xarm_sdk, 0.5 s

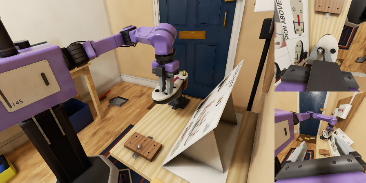R 364 -90 1173, -6 99 -15, 90 12 41, 94. L 484 404 966, 1 0 -100, -100 -7 -1, 24. Camera 827 -36 1293, -67 55 -50, 69 71 -14
right.set_servo_cartesian([364.1, -89.9, 1173.5, 110.7, -64.0, 164.6])
right.set_gripper_position(850)
left.set_servo_cartesian([484.3, 403.9, 966.5, -179.5, 0.0, -86.0])
left.set_gripper_position(216)

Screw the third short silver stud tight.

right.set_servo_cartesian([364.0, -89.9, 1173.5, 110.6, -64.0, 164.6])
left.set_servo_cartesian([484.5, 403.3, 966.4, -179.6, 0.0, -85.8])
left.set_gripper_position(89)
